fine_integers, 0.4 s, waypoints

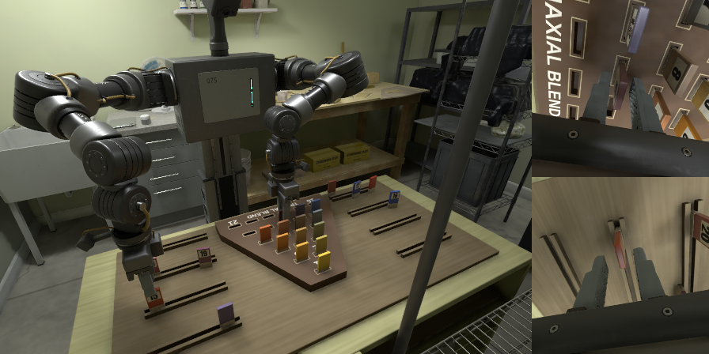R 585 -377 100, 0 0 -100, -100 4 0, 30. L 466 21 75, 1 0 -100, 100 -4 1, 22. Base. Camera 1085 -324 571, -80 38 -46, 44 90 -4
58535,-37723,10008,21782,-22600,-23,2984,46552,2053,7482,22677,21722,122,2236,0,0,0

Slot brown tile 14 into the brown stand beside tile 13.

58512,-37738,10022,21783,-22604,-21,2984,46365,2324,10225,22645,21705,36,2236,-1,0,-1
